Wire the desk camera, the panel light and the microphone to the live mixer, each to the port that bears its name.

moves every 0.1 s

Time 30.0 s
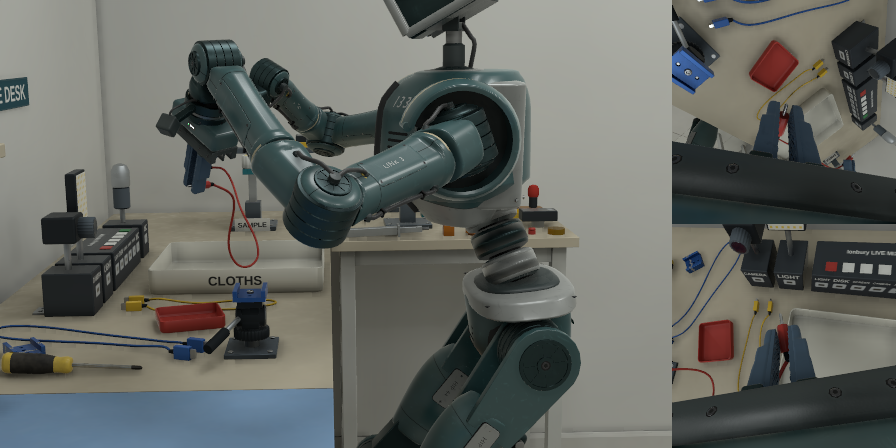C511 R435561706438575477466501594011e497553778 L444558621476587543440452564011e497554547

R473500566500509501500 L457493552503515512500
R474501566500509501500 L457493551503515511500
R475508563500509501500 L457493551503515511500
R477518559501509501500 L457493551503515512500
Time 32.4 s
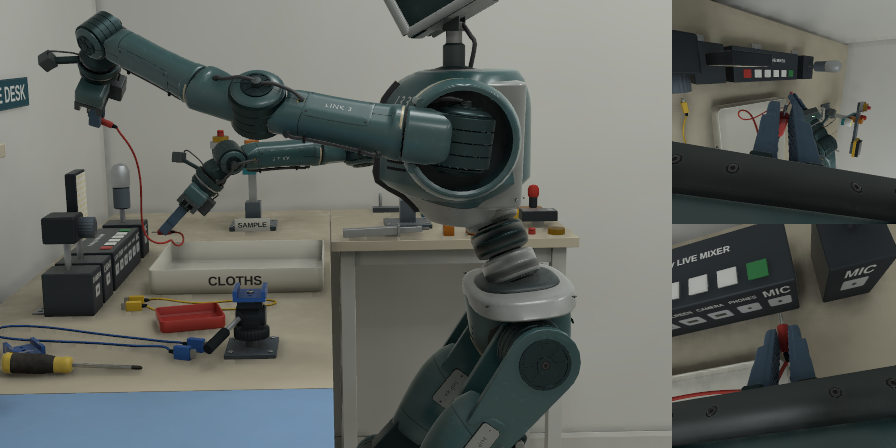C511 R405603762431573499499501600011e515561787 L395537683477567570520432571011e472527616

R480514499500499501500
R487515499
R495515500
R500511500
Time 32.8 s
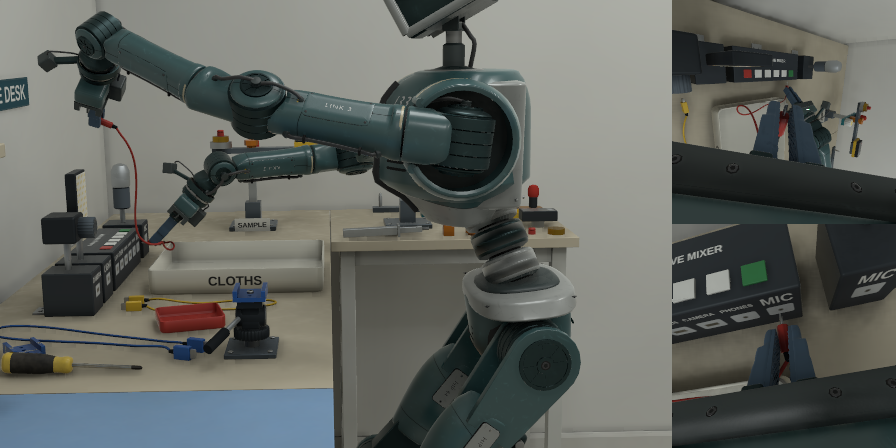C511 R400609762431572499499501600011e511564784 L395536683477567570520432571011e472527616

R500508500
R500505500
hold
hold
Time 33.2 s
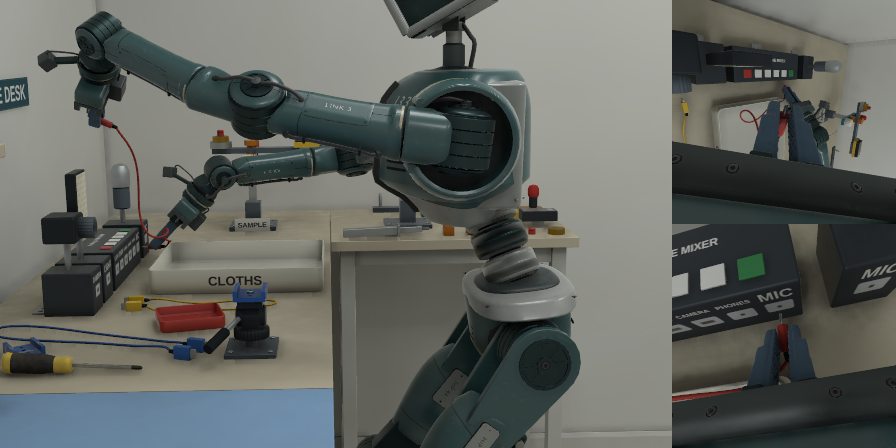C511 R400611762431572499499501600011e511565784 L395537683477567570520432571011e472527616

hold
hold
hold
hold
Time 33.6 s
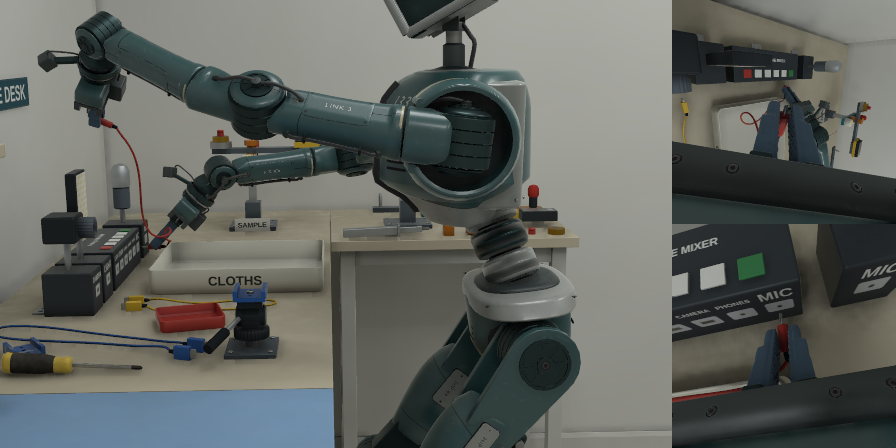C511 R400611762431572499499501600011e511565784 L395537683477567570520432571011e472527616

hold
hold
hold
R498500500
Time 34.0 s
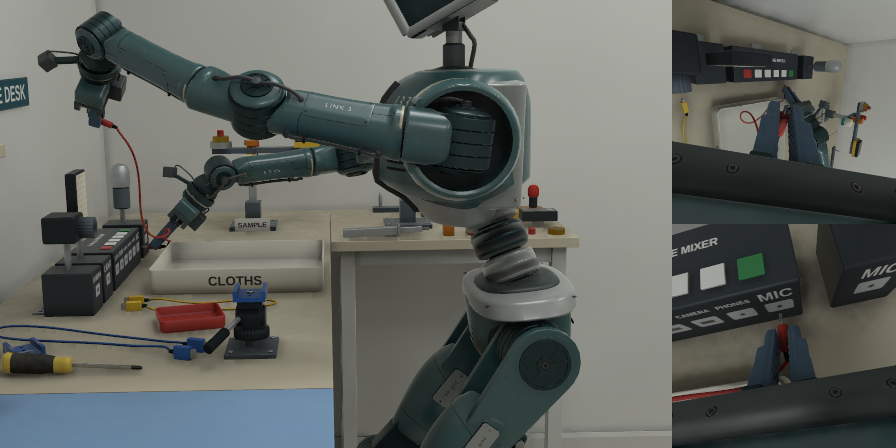C511 R400611762431572499499501600011e511565784 L395537683477567570520432571011e472527616

R497501500
R495501500
R493500500
R491499500
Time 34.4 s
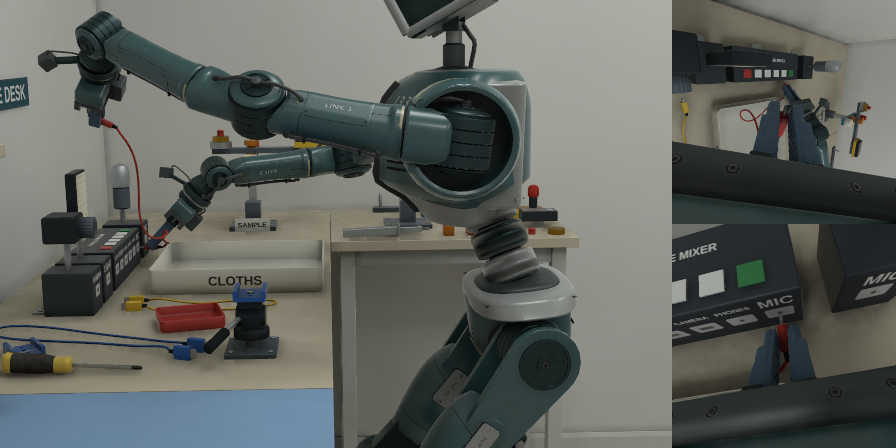C511 R398611762431572499499501600011e509566783 L395537683477567570520432571011e472527616

R491499500
R490498500
R489498500
R488497500
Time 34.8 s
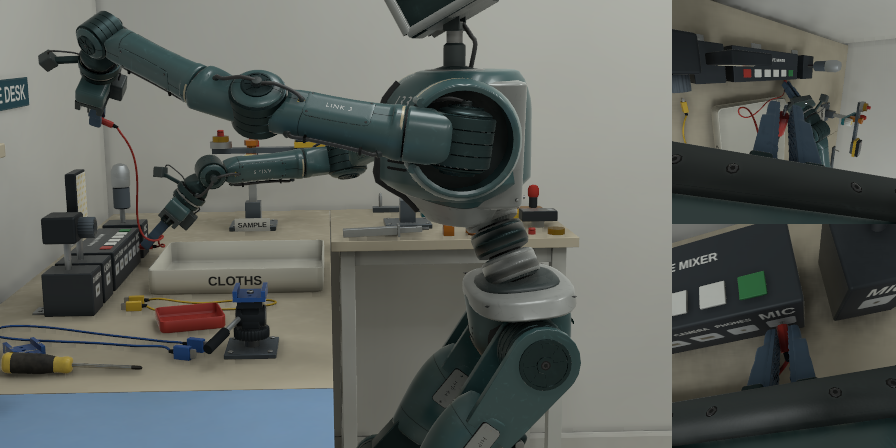C511 R395611762432573498499501600011e506566781 L395536683477567570520432571011e472527616

R486497500
R487497500
hold
R491497501 L498502501
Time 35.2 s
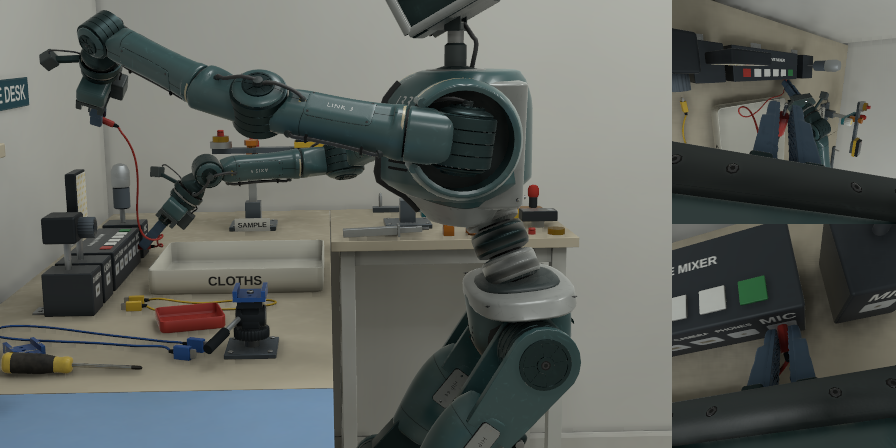C511 R395611762433574499499501600011e505566779 L396536683477567570520432571011e472527616

R494498501
R498499500
R501500500
R502501500
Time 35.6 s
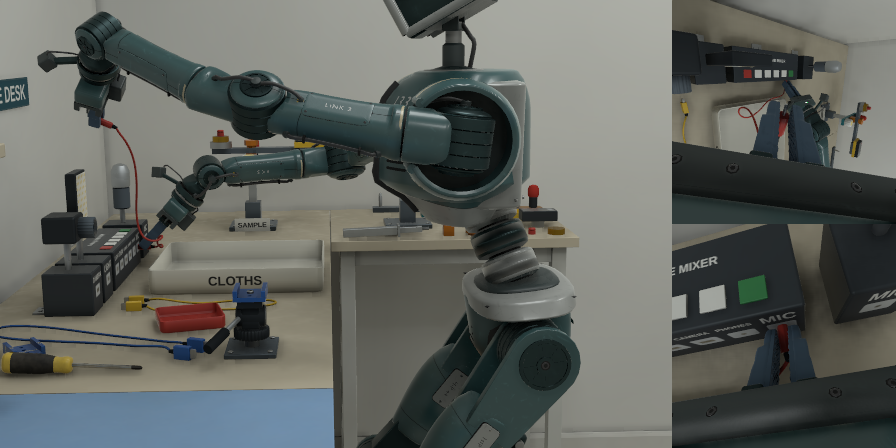C511 R395611762431572499499501600011e506566780 L395537683477567570520432571011e472527616

hold
hold
R502500499500500499513
hold
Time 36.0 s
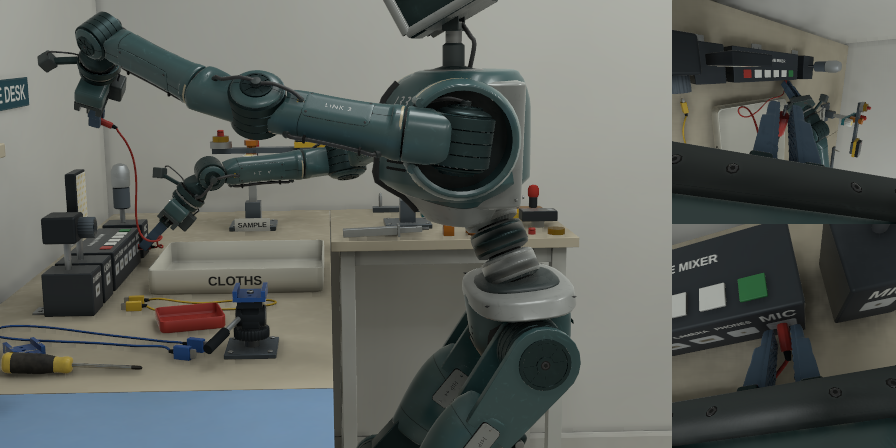C511 R395611762431572499499501600021e506567781 L395537683477567570520432571011e472527616

R501499500
R500500501
hold
R501496500
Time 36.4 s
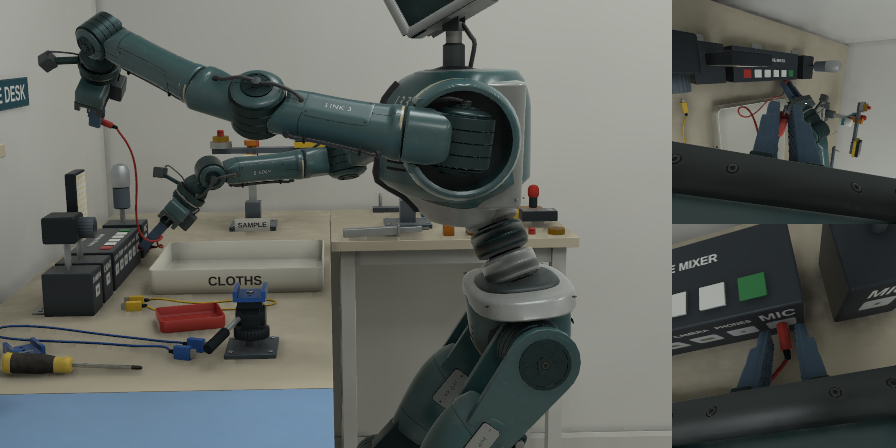C511 R395611762431573499499501600024e506566781 L395537683477567570520432571011e472527616

R504490500
R508481501
R512473499
R515467493498499501500
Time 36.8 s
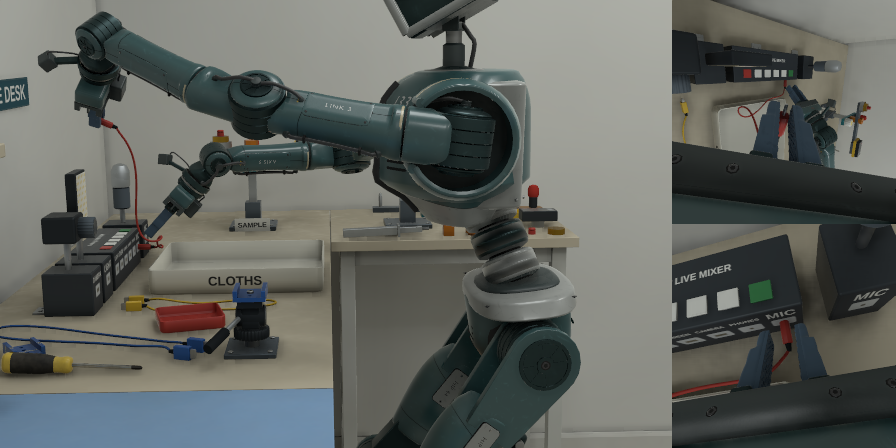C511 R399602762431572499499501600024e509564783 L395537683477567570520432571011e472527616

R515464484495498503500
R512461470491496505500
R508458458487495506500
R506456450485494506500e500493502
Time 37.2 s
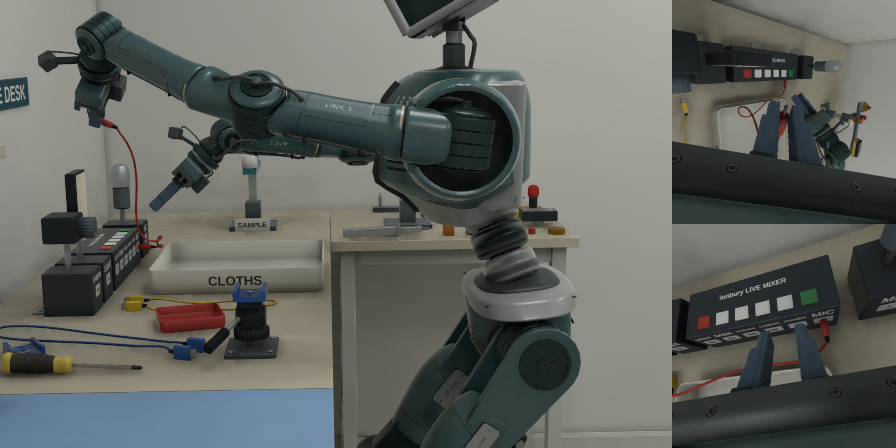C511 R404585749426566485493515599024e513560787 L395537683477567570520432571011e472527616

R505454447483493507500
R505453446483493508500
R504453447483493508500
R505452446484493508500
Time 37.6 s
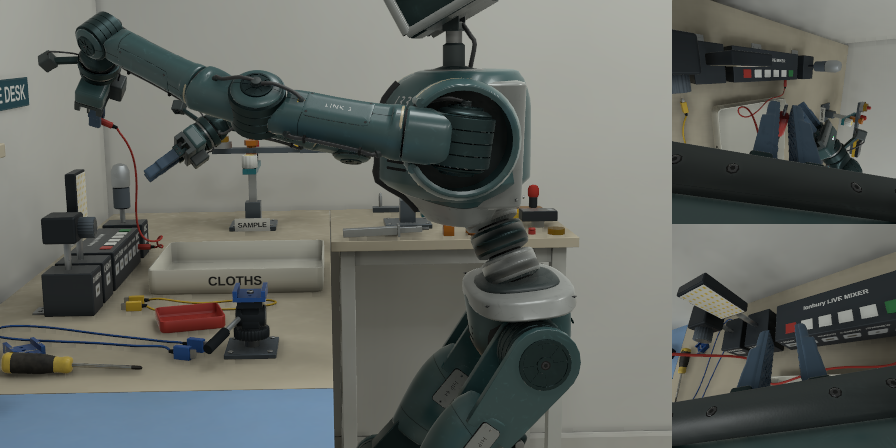C511 R406565727423551463481536591024e510559786 L395537683477567570520432571011e472527616

R505453447484493508500
R506452447483493508500
R505453448483493508500
R504456448484493508500e478505483
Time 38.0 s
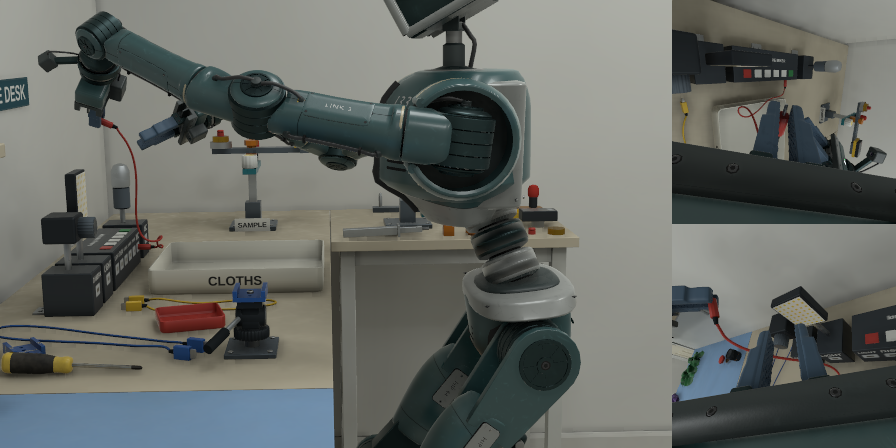C511 R408546705422532446467553578024e503561781 L395537683477567570520432571011e472527616

R502462451486494507500e476504480
R497475457490496505500
R491490465494497503500
R489501476
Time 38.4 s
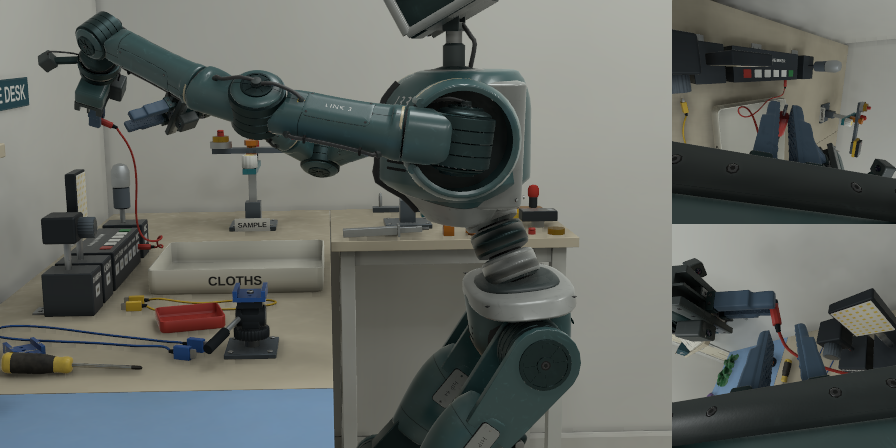C511 R406537688424520438459560569024e493563772 L395537683477567570520432571011e472527616

R492505486
R496504493
hold
hold
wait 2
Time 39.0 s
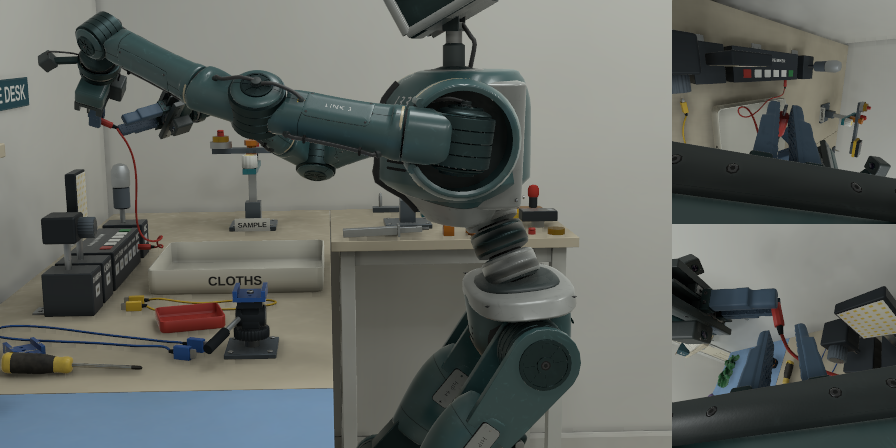C511 R405538685424519438459560569024e491565768 L395537683477567570520432571011e472527616

R495500497499499501503
R490499493498498501500
R486499489498498501500
R485498489499498501500
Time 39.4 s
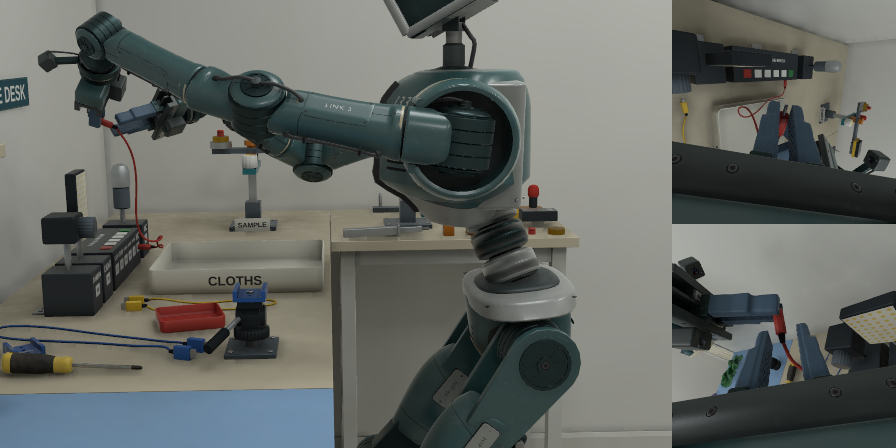C511 R401538683425517436457561566027e488565766 L395537683477567570520432571011e472527616

R488498491
R492499494
R496500497
hold
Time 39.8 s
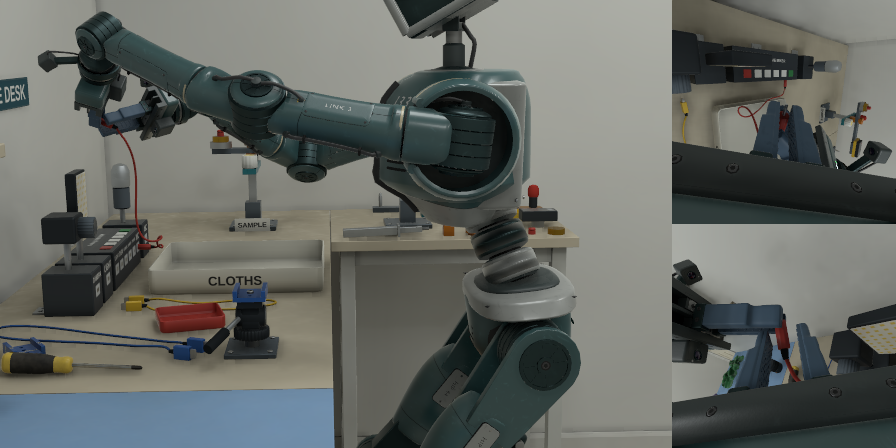C511 R398538680426517435456561566027e486565762 L395537683477567570520432571011e472527616

hold
hold
R500500500500500500473
hold
hold
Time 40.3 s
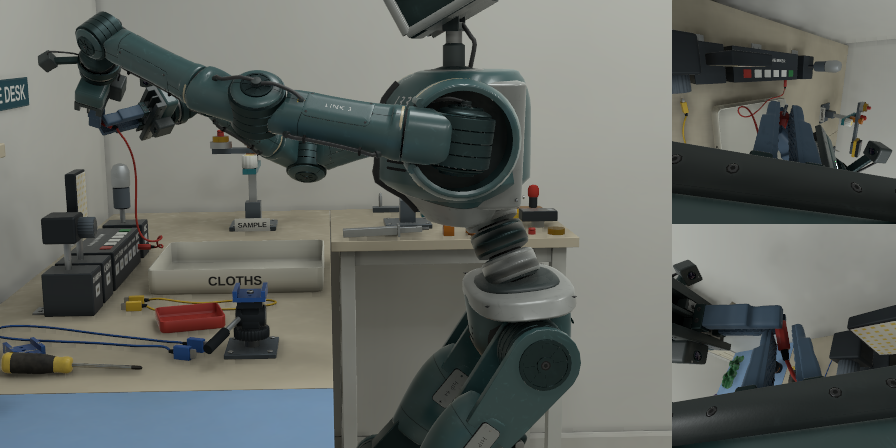C511 R397538680426517435456561566014e486565762 L395537683477567570520432571011e472527616

hold
hold
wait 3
L501499498500500500525
L501497496
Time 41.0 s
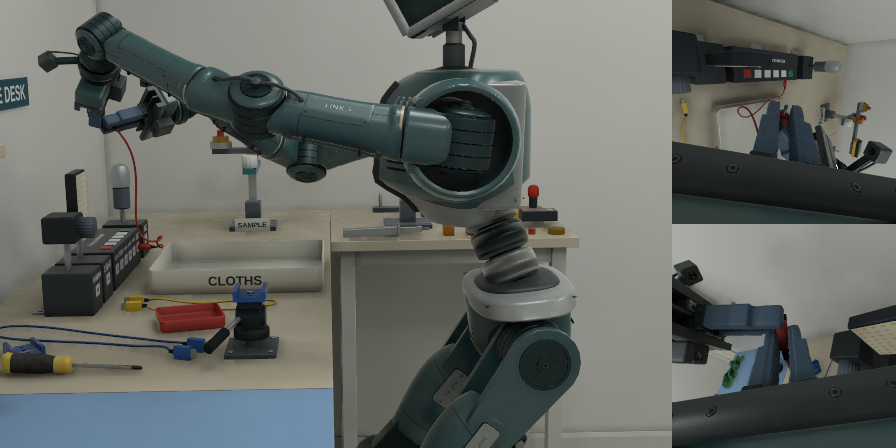C511 R397538680426517435456561566011e486565762 L395537683477567570520432571011e472527616

R500500501 L503491491
R500501503 L505486486
R501507513503501499500 L507488481498500499500
R503515526506503497500 L508497481496499498500
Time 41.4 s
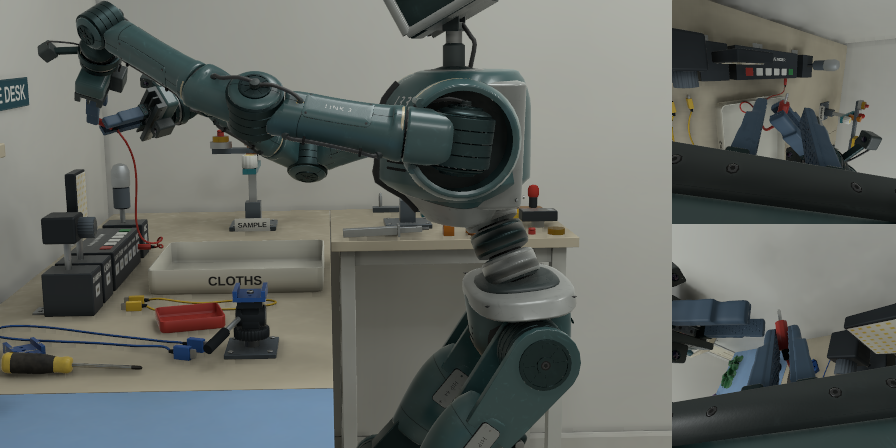C511 R397538681426517435456561566011e487565763 L396533679477567570520433571036e471527611

R505524544509505495500 L507513487492497497500
R506529556512506494500e527491533 L506529492489496496500
R506530564513505494500 L506540495487496496500
R507529565513505494500 L506545496487496496500
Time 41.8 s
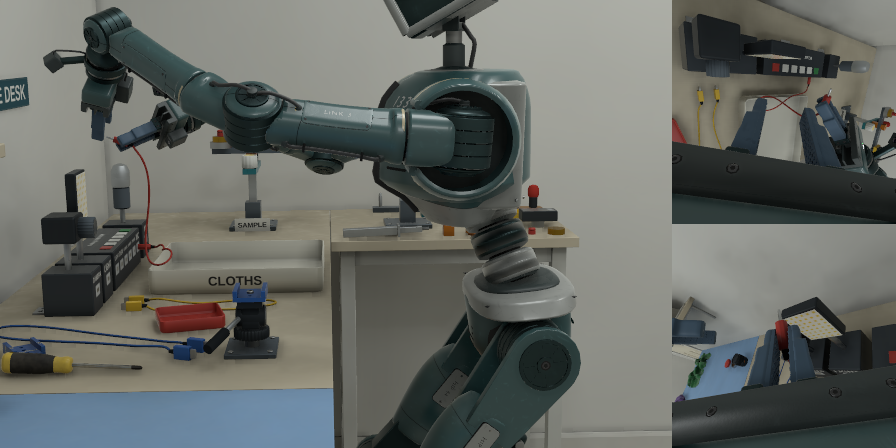C511 R400550703423533445466552579011e497562776 L399542674477578558513443581036e470531606

R507529566513506494500 L505546496487496496500
R507528567513506494500 L505546496488496495500
R507526567512505494500 L506546496488496495500
R507526567512505494500 L506547496487496496500
